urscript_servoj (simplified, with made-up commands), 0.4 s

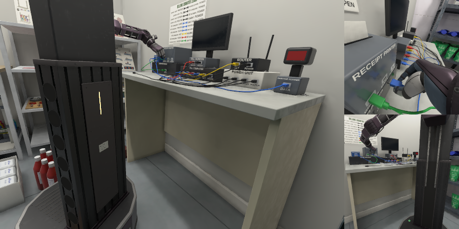R joints 35 47 123 64 -97 -60 113, -88 -675 972, -28 -45 -85, -86 51 0, 7, tips 13 25 104, 13 50 106, 6 38 53, -9 36 47, -19 35 43. Torso joints 815. Base. Camera -623 416 939, 36 -88 -31, -92 -39 6
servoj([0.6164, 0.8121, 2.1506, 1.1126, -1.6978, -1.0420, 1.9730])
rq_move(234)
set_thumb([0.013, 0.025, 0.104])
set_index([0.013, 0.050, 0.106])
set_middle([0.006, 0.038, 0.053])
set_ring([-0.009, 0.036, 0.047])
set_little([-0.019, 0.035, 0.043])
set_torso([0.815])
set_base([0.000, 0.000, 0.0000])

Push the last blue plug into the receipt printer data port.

servoj([0.5654, 0.8691, 2.1741, 1.0005, -1.7291, -1.1003, 2.0169])
rq_move(255)
set_thumb([0.015, 0.033, 0.102])
set_index([0.014, 0.041, 0.103])
set_middle([0.006, 0.038, 0.054])
set_little([-0.018, 0.035, 0.043])
